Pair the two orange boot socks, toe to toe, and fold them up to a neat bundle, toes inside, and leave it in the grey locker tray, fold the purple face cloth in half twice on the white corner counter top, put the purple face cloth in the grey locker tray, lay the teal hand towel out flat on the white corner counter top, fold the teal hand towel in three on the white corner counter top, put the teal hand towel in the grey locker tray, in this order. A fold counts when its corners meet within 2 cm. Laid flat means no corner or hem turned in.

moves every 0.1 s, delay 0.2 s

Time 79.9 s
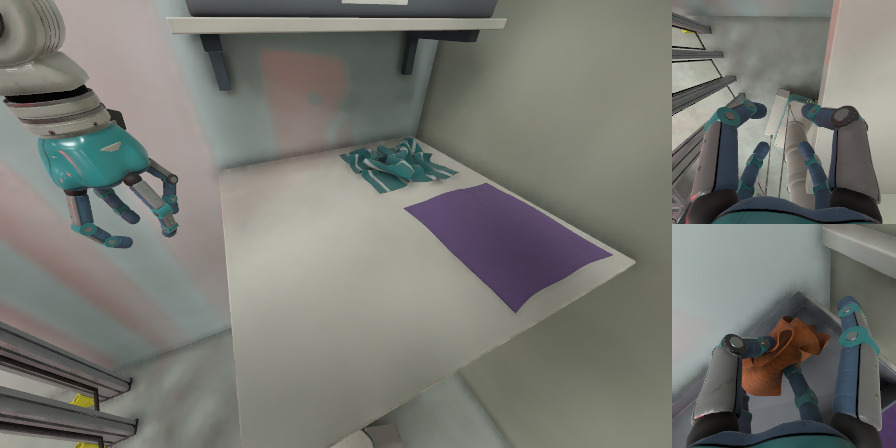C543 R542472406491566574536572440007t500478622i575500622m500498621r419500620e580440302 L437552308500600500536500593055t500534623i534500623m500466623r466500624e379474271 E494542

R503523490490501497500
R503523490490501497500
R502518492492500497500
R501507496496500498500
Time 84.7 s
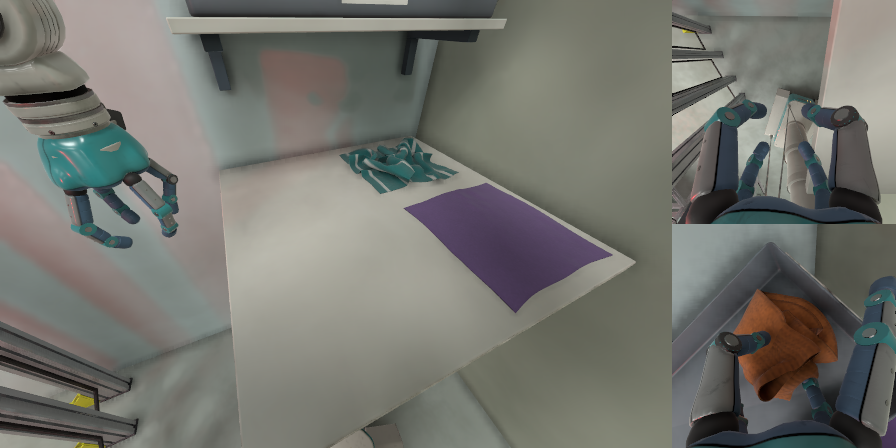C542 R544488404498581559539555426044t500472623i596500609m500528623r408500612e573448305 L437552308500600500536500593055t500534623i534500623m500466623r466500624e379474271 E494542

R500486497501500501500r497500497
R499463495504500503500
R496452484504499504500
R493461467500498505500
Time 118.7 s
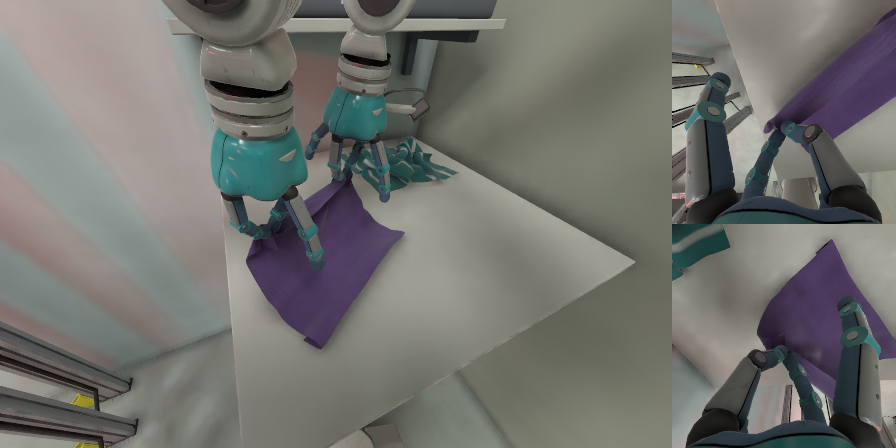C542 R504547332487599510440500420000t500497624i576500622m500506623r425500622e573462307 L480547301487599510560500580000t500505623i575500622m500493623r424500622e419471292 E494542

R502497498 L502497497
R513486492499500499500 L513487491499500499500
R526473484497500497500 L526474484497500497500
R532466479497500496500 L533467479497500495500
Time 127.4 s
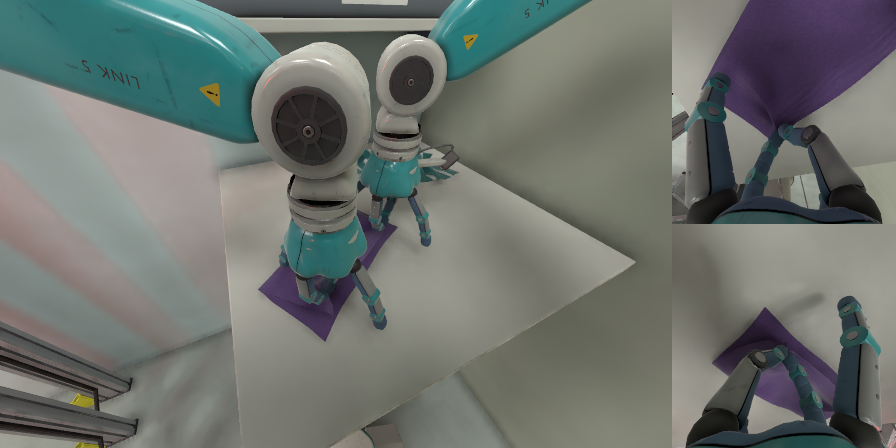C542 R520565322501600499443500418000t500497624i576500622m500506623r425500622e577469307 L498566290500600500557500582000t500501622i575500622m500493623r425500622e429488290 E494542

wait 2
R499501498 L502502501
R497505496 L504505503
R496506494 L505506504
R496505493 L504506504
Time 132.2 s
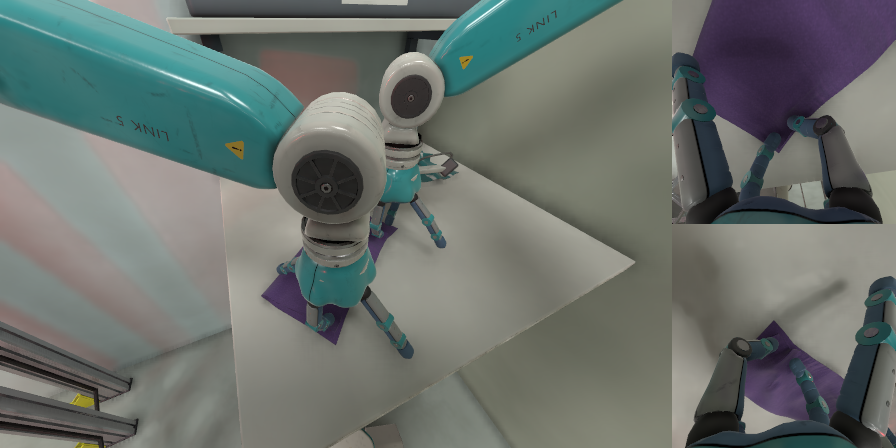C542 R521569325501600499443500418022t500482623i596500609m500518623r404500609e577473307 L500571287500600500557500582015t500515623i596500609m500486623r404500609e433493289 E494542

R499505499 Lm500498501
R500501499
hold
hold
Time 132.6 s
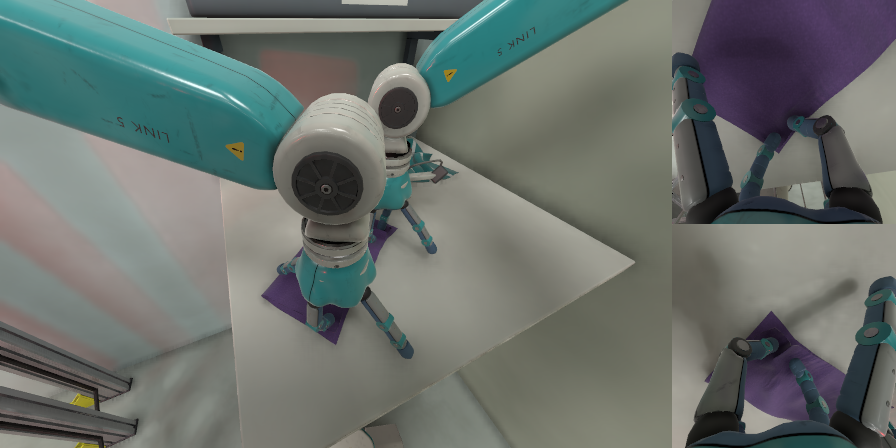C542 R519571324501600499443500418022t500482623i596500609m500517623r404500609e575475307 L500572287500600500557500582015t500514623i596500609m500486623r404500609e433493289 E494542

R501500501m500501500 L499501498
R502500502
R504500504 L499501496m500497502
R506500506 L498501495
R508500507 L497501495
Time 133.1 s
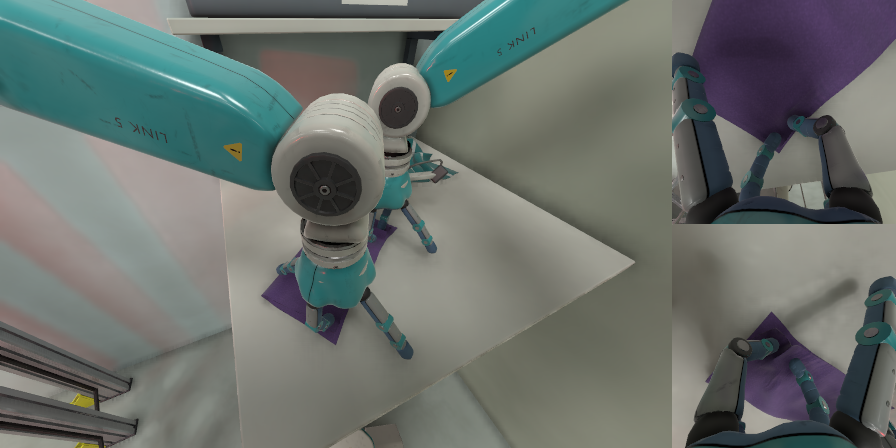C542 R519571325500600499443500418021t500483623i596500609m500518623r404500609e575475307 L500572287500600500557500582015t500515623i596500609m500486623r404500609e432493289 E494542

R508500507t500498501 L497501494
R508501507 L497501494
R508501507m500495499 L497501494m500495501
R507501506m500492499 Lt500497499
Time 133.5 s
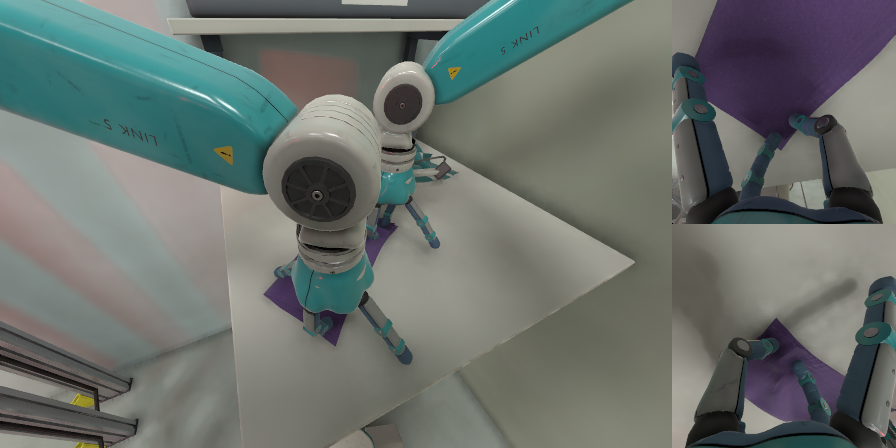C542 R521571327500600499443499418027t500483623i596500609m500523624r404500609e576475307 L500571285501600501557499582017t500517624i596500609m500486623r404500609e432493289 E494542

Rm500490498
Rm500488497 Lt500496498
Rt500501500m500486496 Lt500495498
Rm500486496 Lm500501500
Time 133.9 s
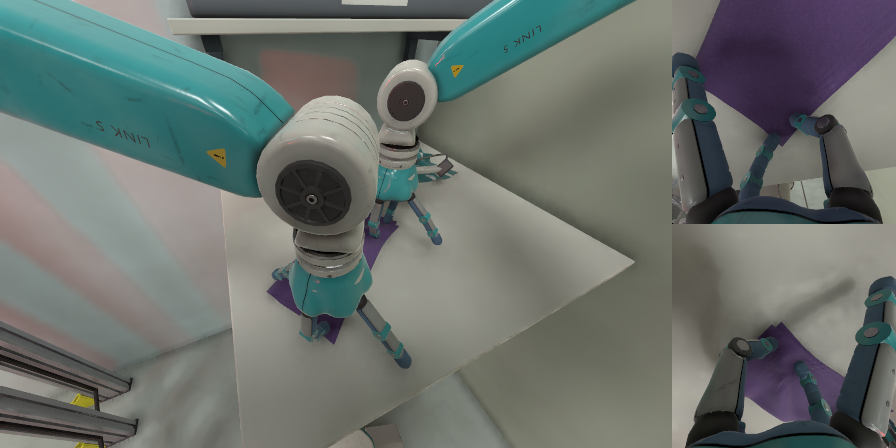C542 R522571329500600499443499418031t500482624i596500609m500525625r404500609e577475307 L499571285500600501557499582021t500518624i596500609m500483624r404500609e431493289 E494542

Rm500488496 Lt500496499m500502500
Rm500489496 Lm500503499
Rt500499500m500497499
Rt500498500m500504501
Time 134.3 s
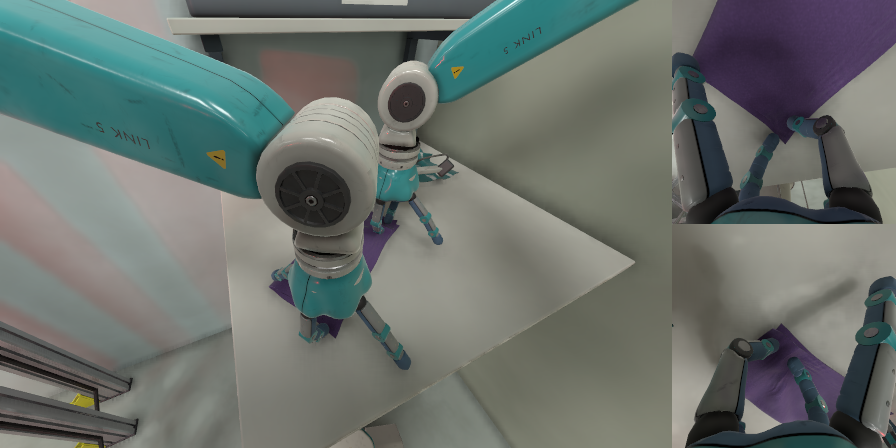C542 R523571329500600499443500418016t500484623i596500609m500513622r404500609e577475307 L499572284500600500557500582016t500513623i596500609m500484624r404500609e431493289 E494542

Rm500507502 Lt500501500
Rt500497501
hold
R501497499m500504501 L500498499t500502501
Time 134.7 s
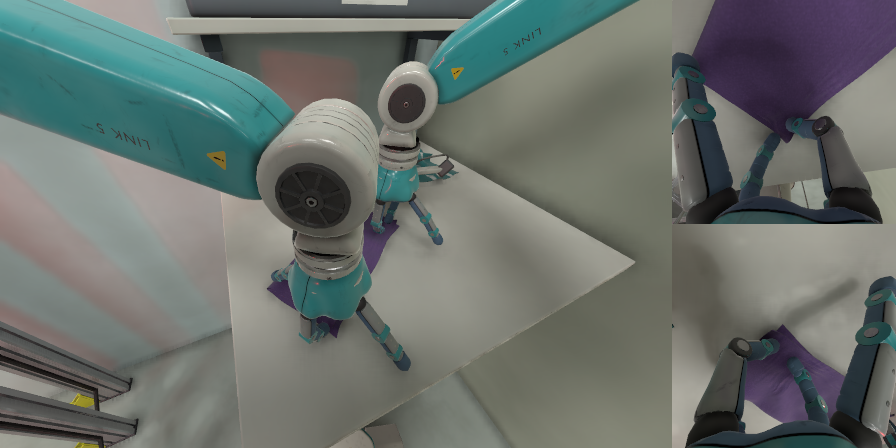C542 R523571329500600500443500418018t500484622i596500609m500515622r404500609e577475307 L499572284500600500557500582014t500512622i596500609m500485623r404500609e431493289 E494542

R501489498t500497501 L500489500
R501481496501498501500t500497501 L497481504500498500500t500502501
R503481490501492502500t500500501m500500501 L486481516499492498500
R506486483501486503500t500501500 L474486530499486497500
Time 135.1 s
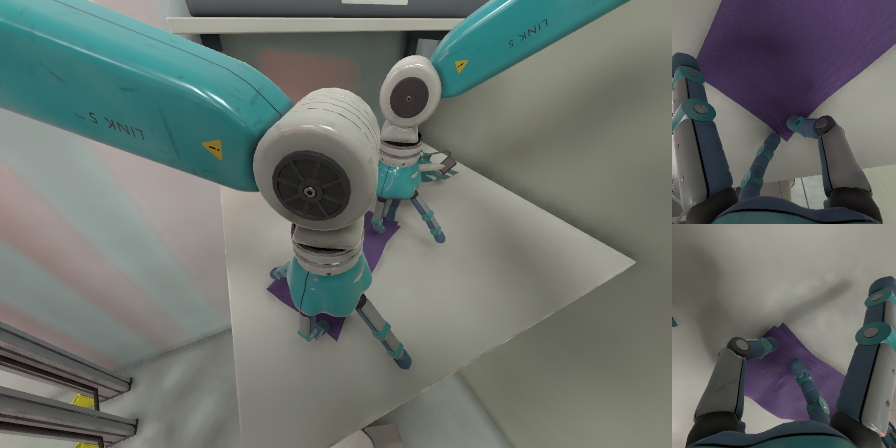C542 R523569328500600500443500418024t500481623i596500609m500518623r404500609e578474306 L499569284500600500557500582015t500514623i596500609m500485623r404500609e431492289 E494542

R509491478501483503500m500499500 L467491538499483496500
R510493477502481504500t500501499e518488497 L466493540498482496500
R510494476502481504500 L465494541498481496500
R509495477502483504500 L468495537499482496500
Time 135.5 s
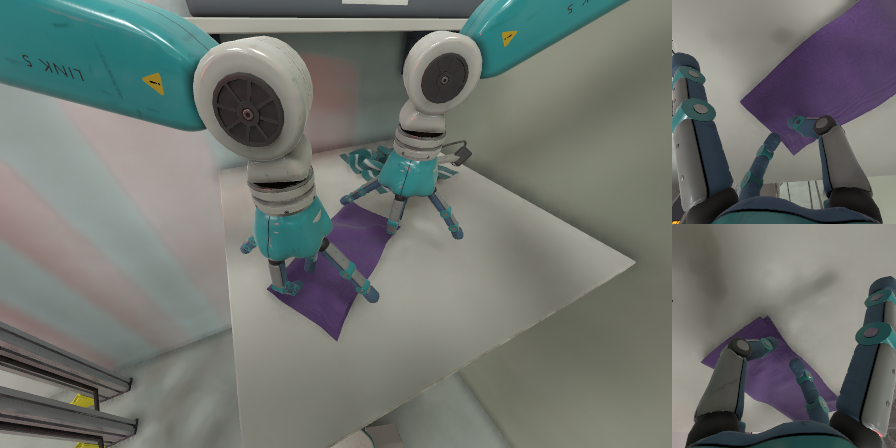C542 R526564321496600501461499408023t500482623i596500609m500518624r404500609e585468306 L488564297505600499538499592016t500515623i596500609m500485623r404500609e419488289 E494542

R505496486501489502500 L480497522500489498500
R502498495 L494498506500497499500
R501499499
hold
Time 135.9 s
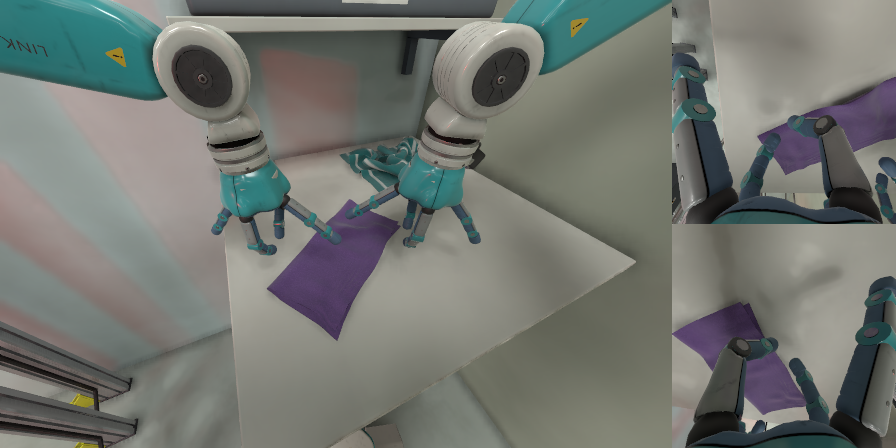C542 R529562314491600502481500402022t500482623i596500609m500518623r404500609e591465305 L477563310509600498519500598016t500515623i596500609m500485623r404500609e408487287 E494542

hold
Rt500498500m500502500r497500497
Rt500490500m500508499r505500504
Rr514500511
Rm500509500r511500509
Rr508500505
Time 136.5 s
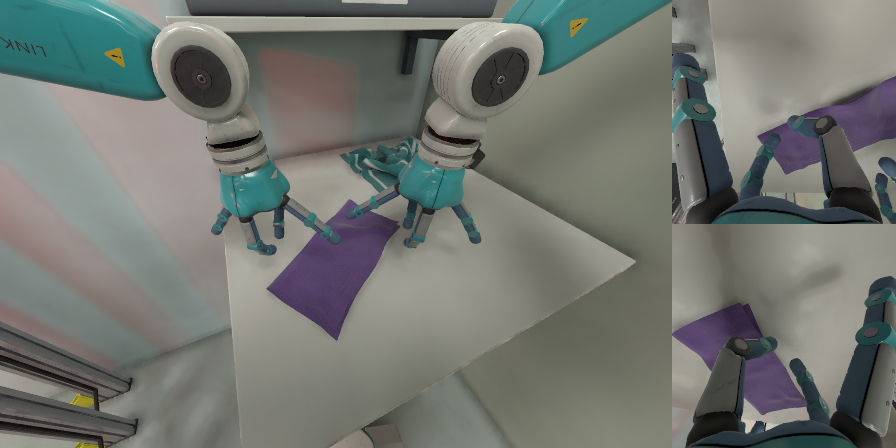C542 R529562314491600502481500402027t500479623i596500609m500519623r405500609e591465305 L477563310510600498519500598016t500515623i596500609m500485623r404500609e408487286 E494542

Rr504500502
Rr505500503
Rr507500503
Rr507500503
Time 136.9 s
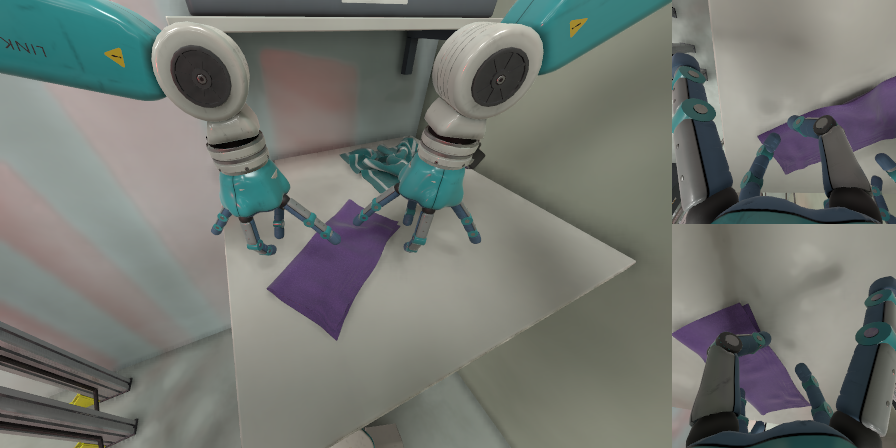C542 R529562314491600502481500402043t500472623i596500609m500528623r418500619e591465305 L477563310510600498519500598016t500515623i596500609m500485623r404500609e408487286 E494542

hold
Rr505500502
Rr505500501
Rr505500501
Rr505500501 Lt500510500m500492500r503500502
Rr506500501 Lt500513500m500493499r512500509
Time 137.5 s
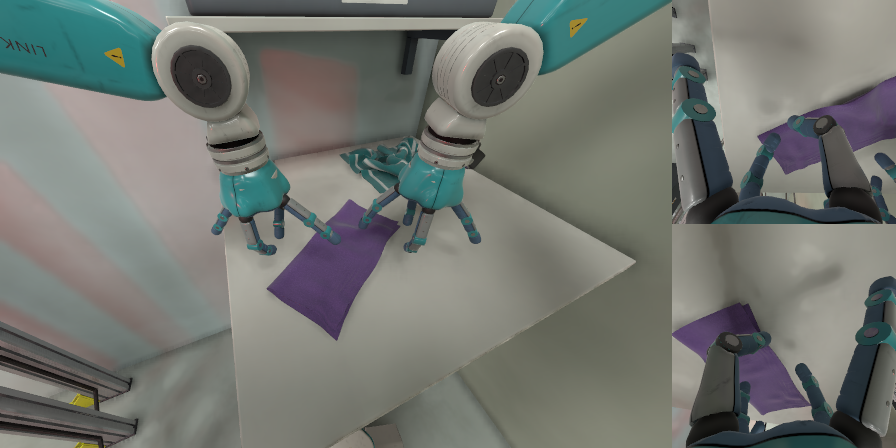C542 R529562314491600502481500402043t500472623i596500609m500528623r429500624e591465305 L477563310510600498519500598016t500515623i596500609m500485623r404500609e408487286 E494542

Rr506500501 Lt500511500m500492500r513500510
Rr505500500 Lm500491500r515500509
Rr505500500 Lm500493501r512500507
Rr505500500
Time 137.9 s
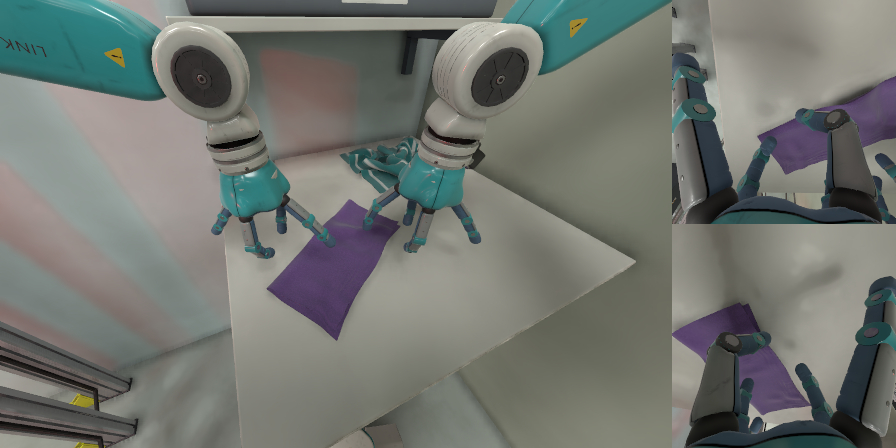C542 R529562314491600502481500402043t500472623i596500609m500528623r436500625e591465305 L477563310510600498519500598035t500527623i596500609m500478623r414500617e408487286 E494542

Rr506500500 Lr508500503
Rr506500500
Rr505500499 Lr505500501
Rr505500499 Lr505500501
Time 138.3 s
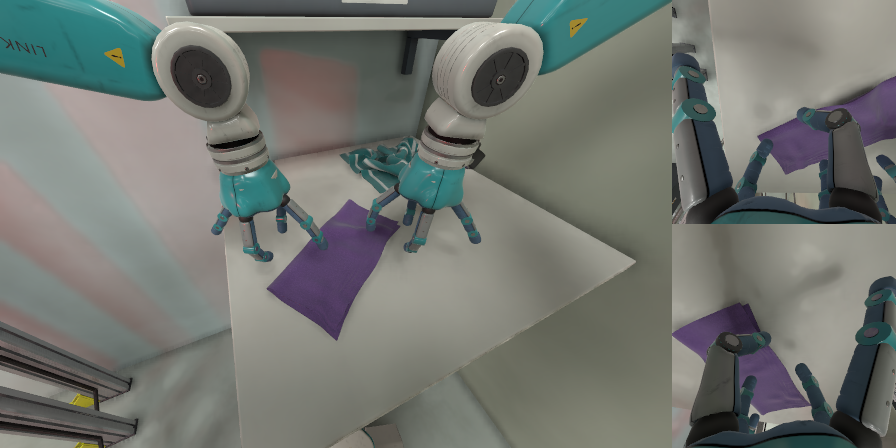C542 R529562314491600502481500402043t500472623i596500609m500528623r442500625e591465305 L477563310510600498519500598042t500528623i596500609m500472623r426500623e408487286 E494542

Rr505500499 Lr506500501
Lr506500501
Lr506500501
Lr502500499
Lr508500501
Lr508500501
Lr509500501
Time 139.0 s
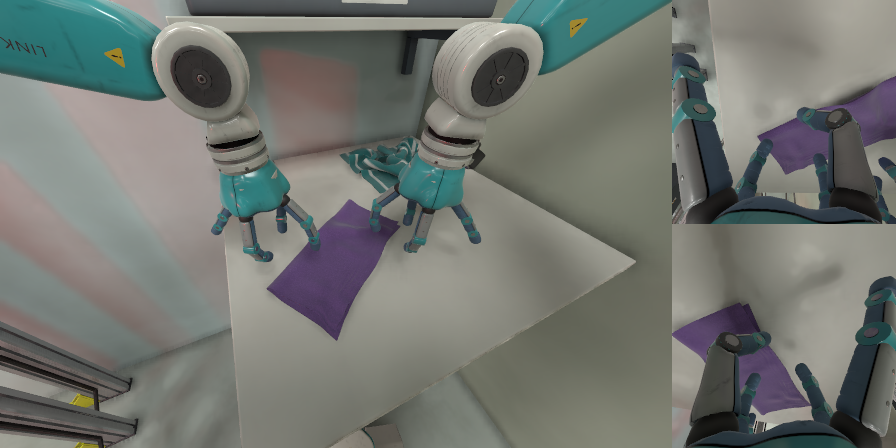C542 R529562314491600502481500402043t500472623i596500609m500528623r450500623e591465305 L477563310510600498519500598042t500528623i596500609m500472623r437500624e408487286 E494542

Lr507500500
Lr505500499
Lr504500499
Lr504500499
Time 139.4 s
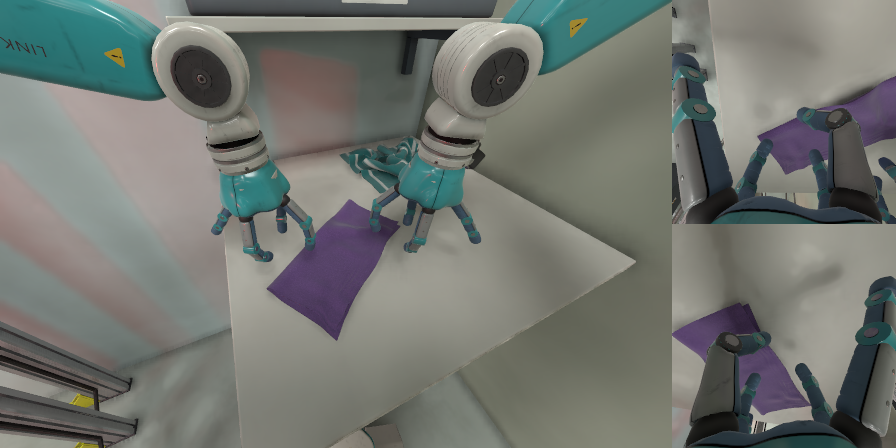C542 R529562314491600502481500402043t500472623i596500609m500528623r450500623e591465305 L477563310510600498519500598042t500528623i596500609m500472623r448500625e408487286 E494542

Lr505500499
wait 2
R488501489 L513501514
R475503479 L525503528
R471506479 L531505529500499500500
R472507485 L529506522
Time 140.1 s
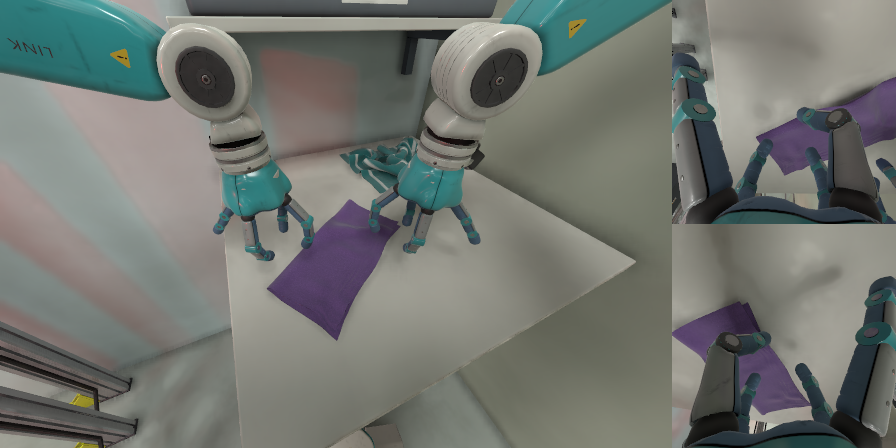C542 R527563312491600502481500402043t500472623i596500609m500528623r450500623e589465305 L479563312510600498519500598042t500528623i596500609m500472623r454500624e410488287 E494542

R476510494 L524509508
R482512503e482513501 L518512496
R489514506e488512500 L511514493
R495513504e490509500 L505513496
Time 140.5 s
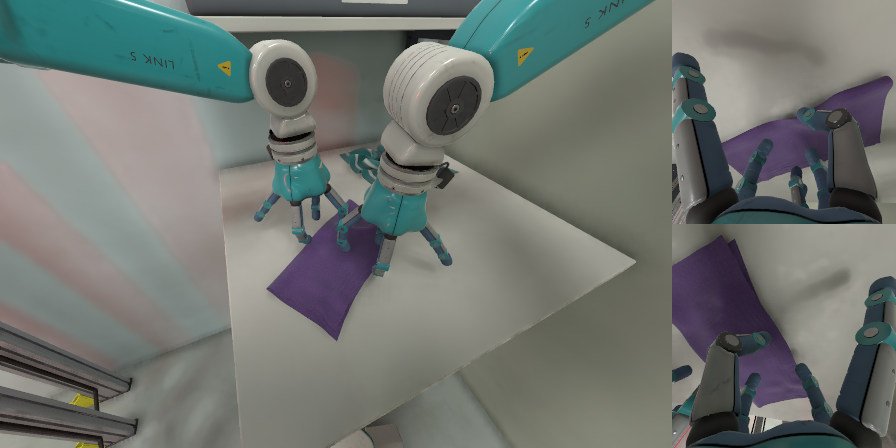C542 R516566306492600502481500402043t500472623i596500609m500528623r450500623e579470307 L491566321510600498519500598042t500528623i596500609m500472623r454500624e426491289 E494542

R499509500 L502508497
hold
hold
L500501500
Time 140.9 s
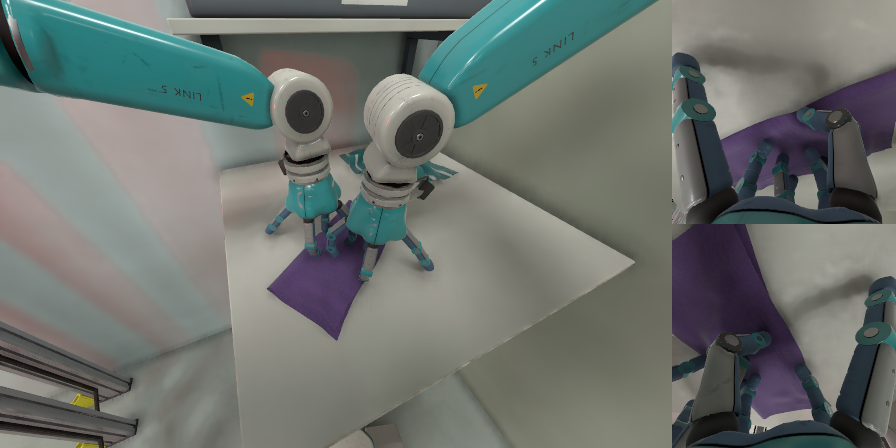C542 R512571308491600502481500402042t500472623i596500609m500527622r450500623e575474307 L494572320510600498518500598041t500528623i596500609m500473623r454500624e429494289 E494542

hold
L500500500
L500497500
L500494499
L501495498
L503498498
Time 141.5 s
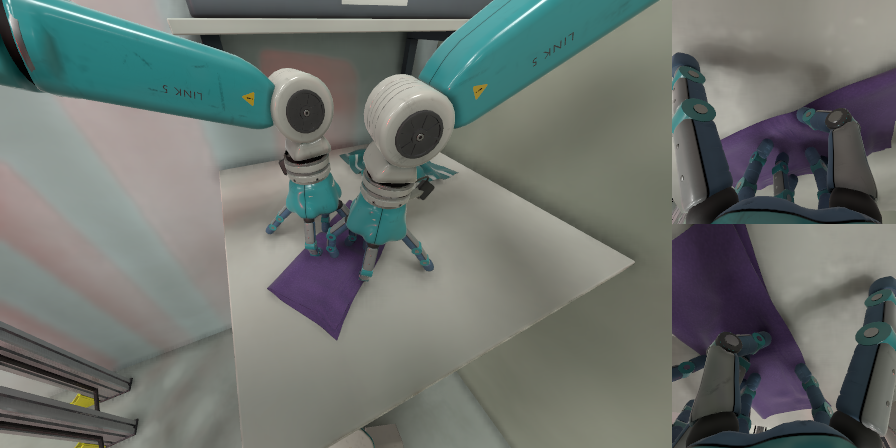C542 R512571308491600502481500402042t500472623i596500609m500527622r450500623e575474307 L495572320510600498518500598041t500528623i596500609m500473623r454500624e429494289 E494542

L503502498
L501505499
L500504499
hold
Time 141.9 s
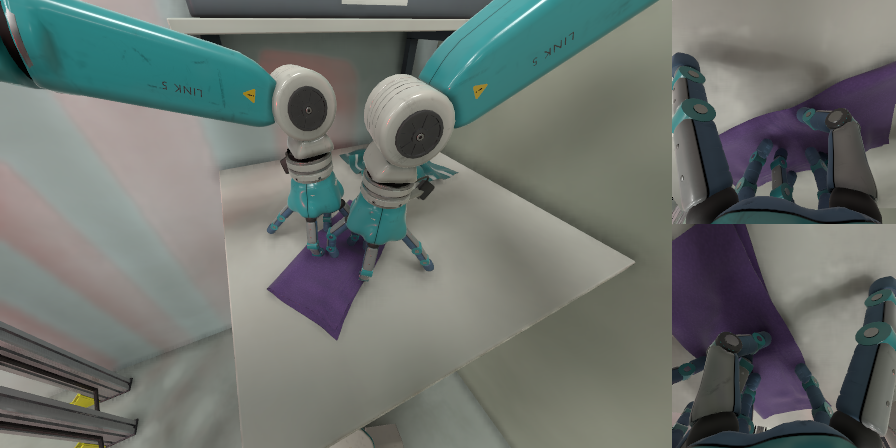C542 R512571308491600502481500402042t500472623i596500609m500527622r450500623e575474307 L495571319510600498518500598042t500528623i596500609m500472623r454500624e430494289 E494542

hold
Rt500508500m500493501
Rt500511502
Rt500511501m500493501
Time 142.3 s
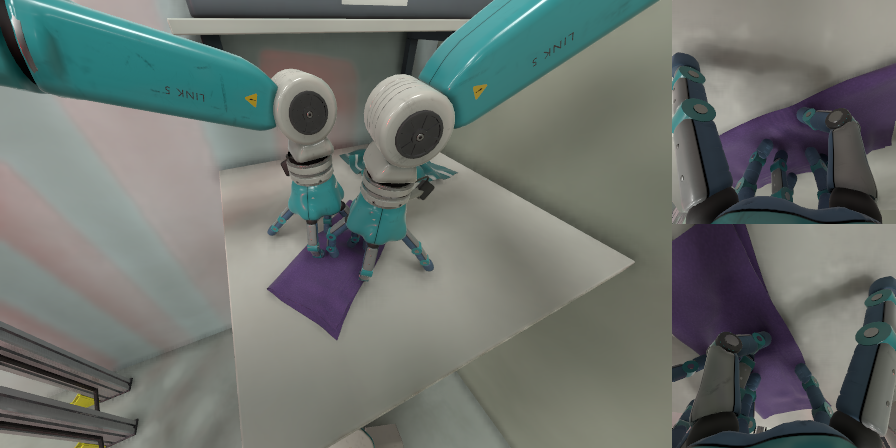C542 R512572308491600502481500402041t500473623i596500609m500527622r450500623e575474307 L496572319510600498518500598042t500528623i596500609m500473623r454500624e430494289 E494542

R501502500500500500500t500514499m500493501
Rt500516496m500492500
Rt500515495m500492499
Rm500491499
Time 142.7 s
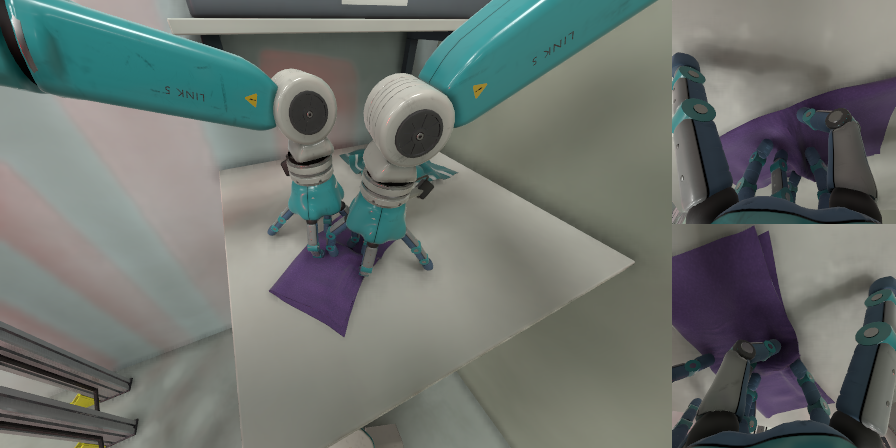C542 R512571309491600502481500402017t500488623i596500609m500518622r450500623e575474307 L496572319510600498518500598041t500528623i596500609m500473623r454500624e430494288 E494542

Rm500491498
Rm500491498
Rm500490497
Rm500489496
hold
Rm500489495 Lt500492500m500508501
Lt500488501m500507501
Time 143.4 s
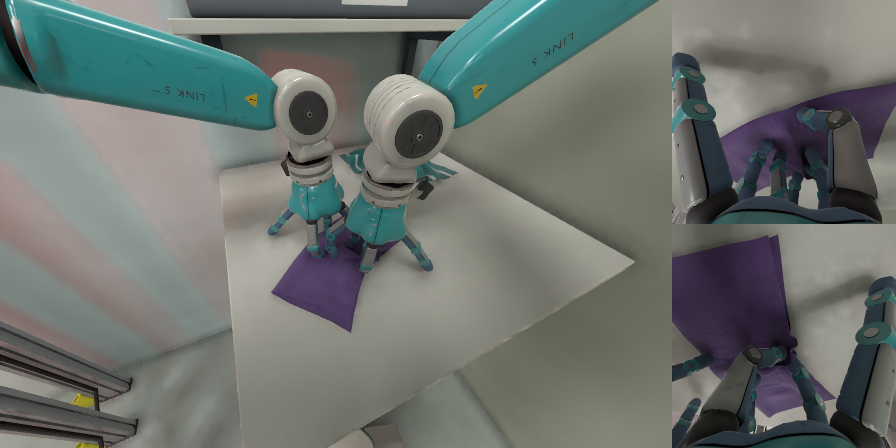C542 R512571308491600502481500402002t500495622i596500609m500511622r450500623e575474307 L496572319510600498518500598041t500528623i596500609m500473623r454500624e430494289 E494542

Lt500488500m500507501
Lt500486498m500508500
Lt500484496m500509499
Lt500486495m500509498
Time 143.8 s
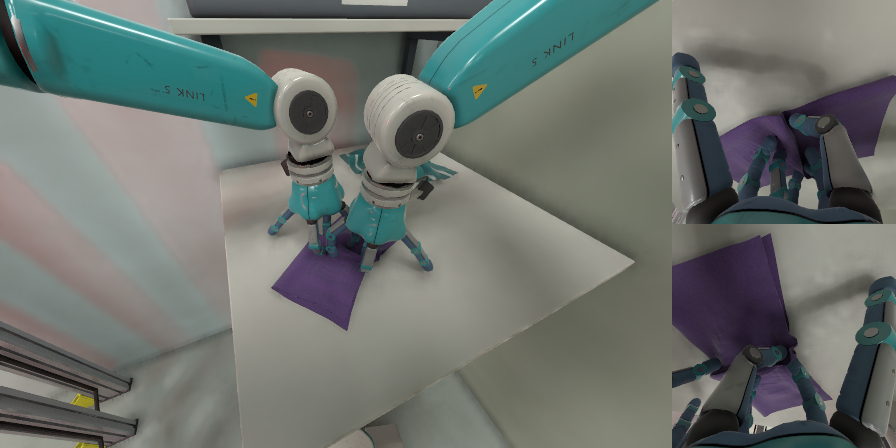C542 R512571308491600502481500402002t500495622i596500609m500510622r450500623e575474307 L496572319510600498518500598022t500516623i596500609m500480623r454500624e430494289 E494542

Lm500510498
Lm500510497
Lm500510497
Lm500511496
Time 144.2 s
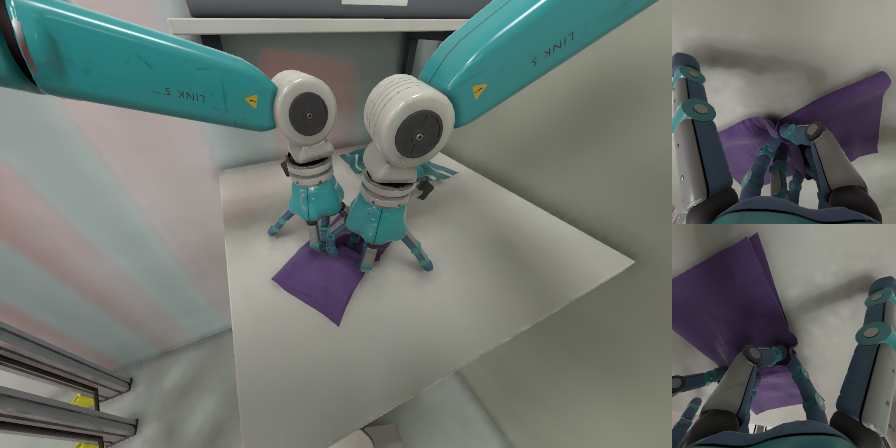C542 R512571308491600502481500402002t500495622i596500609m500510622r450500623e575474307 L496572319510600498518500598001t500503620i596500609m500489622r454500624e430494288 E494542

Lm500511495
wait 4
R501490500 L499490500
R501479500 L500479500500501500500
R500472500 L500472500
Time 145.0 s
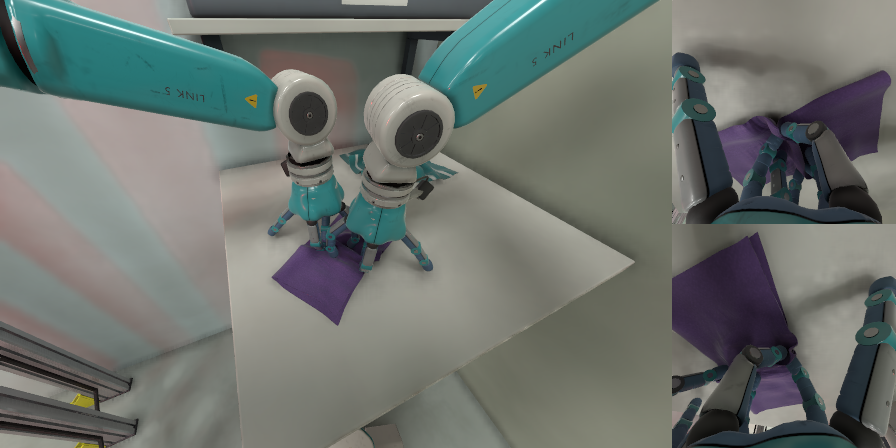C542 R512571308491600502481500402002t500495622i596500609m500510622r450500623e575474307 L496572319510600498518500598001t500504621i596500609m500490622r454500624e430494289 E494542

R500473498500501500500 L500472499
R501482498 L500482499
R500493500
hold
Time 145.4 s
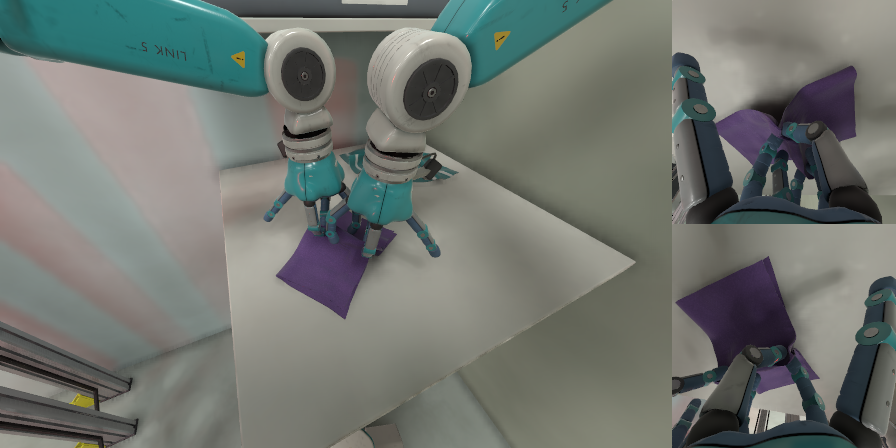C542 R512562308491600502480500402002t500495622i596500609m500510623r450500623e577468307 L495562319510600498519500598001t500505621i596500609m500491622r454500624e428489290 E494542

R500499499
hold
hold
hold
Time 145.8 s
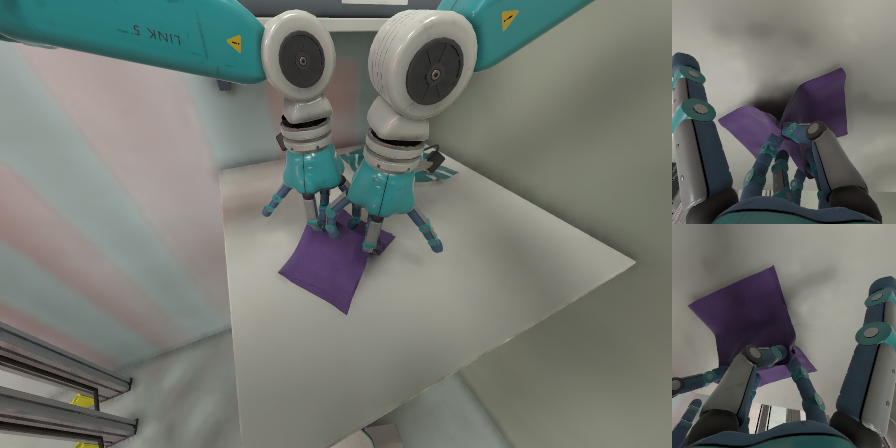C542 R512560308491600502480500402002t500495622i596500609m500510623r450500623e577467307 L495561319510600498519500598001t500505621i596500609m500491622r454500624e427488290 E494542

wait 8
R500483506500493500500 L498483501500493500500
R500469513500485500500 L496468503500485500500
R500464519500480500500 L495463505500480500500
R499467521500478500500 L494467506500478500500
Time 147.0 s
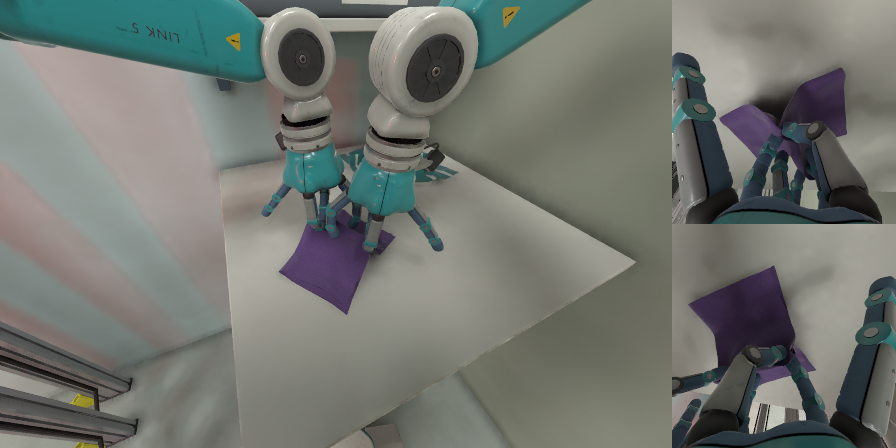C542 R512558309491600501484500401002t500495622i596500609m500510623r450500623e578465307 L495559319510600498516500599001t500505621i596500609m500491622r454500624e427487290 E494542

R498469525500476500500 L493470509500477500500
R498474523500476500500 L494475506500477500500
R499487506500481500500 L497487492500481500500
R501502485500487500500 L500502476500487500500
